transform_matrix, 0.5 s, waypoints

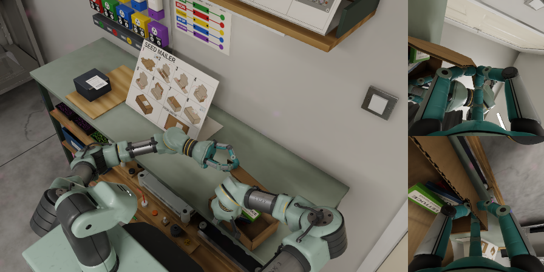R 457 44 42, 17 23 -96, -50 86 12, 0, tips 0 -6 145, 7 5 146, -6 1 145. L 557 83 178, 25 -97 0, 74 19 65, 3, tips 0 9 140, 7 -5 140, -11 1 140. Base. Camera -70 -348 1106, 51 46 -72, 67 -74 0
right matrix: -0.847 -0.503 0.172 0.457 -0.461 0.856 0.232 0.044 -0.264 0.117 -0.957 0.042; gripper: 0.000; thumb: 0.000 -0.006 0.145; index: 0.007 0.005 0.146; middle: -0.006 0.001 0.145
left matrix: 0.627 0.739 0.245 0.557 0.160 0.185 -0.970 0.083 -0.762 0.647 -0.003 0.178; gripper: 0.003; thumb: 0.000 0.009 0.140; index: 0.007 -0.005 0.140; middle: -0.011 0.001 0.140
base: 0.000 0.000 0.000

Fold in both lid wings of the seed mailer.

right matrix: -0.847 -0.503 0.173 0.456 -0.462 0.856 0.232 0.045 -0.265 0.117 -0.957 0.042; gripper: 0.040; thumb: 0.000 0.021 0.125; index: -0.027 -0.015 0.112; middle: 0.028 -0.016 0.112
left matrix: 0.829 0.429 0.360 0.551 0.319 0.166 -0.933 0.083 -0.460 0.888 0.000 0.168; gripper: 0.000; thumb: 0.000 -0.001 0.136; index: -0.008 0.004 0.131; middle: 0.007 0.004 0.131
